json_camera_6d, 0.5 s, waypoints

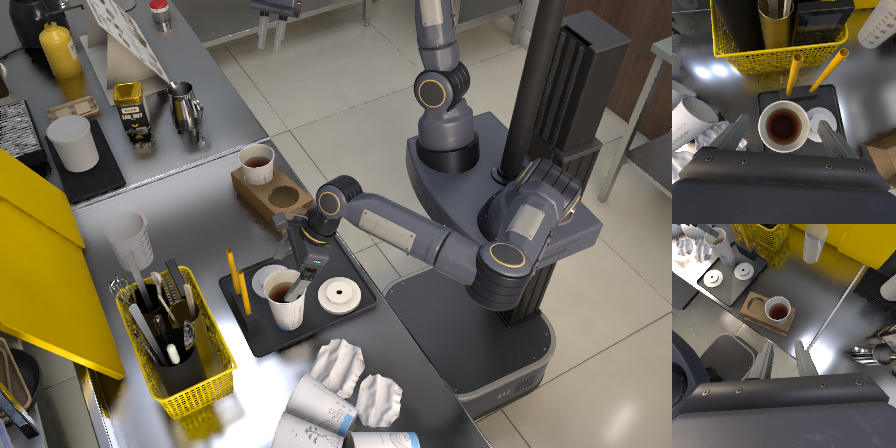R -159 -425 1539, -19 93 31, -93 -27 26, 30. L -102 101 1300, -48 67 56, -26 -72 64, 100. Base. Camera 2009, -2 -66 -75
{"right": {"position": [-0.159, -0.425, 1.539], "rotation": [-0.326, 0.234, -0.916, -0.926, -0.275, 0.259], "gripper": 0.030}, "left": {"position": [-0.102, 0.101, 1.300], "rotation": [-0.836, -0.164, -0.524, -0.260, -0.722, 0.641], "gripper": 0.100}, "base": [0.000, 0.000, 0.000]}

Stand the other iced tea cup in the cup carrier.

{"right": {"position": [-0.159, -0.425, 1.539], "rotation": [-0.326, 0.233, -0.916, -0.926, -0.274, 0.259], "gripper": 0.030}, "left": {"position": [-0.119, 0.146, 1.346], "rotation": [-0.835, -0.157, -0.527, -0.269, -0.720, 0.640], "gripper": 0.100}, "base": [0.000, 0.000, 0.000]}
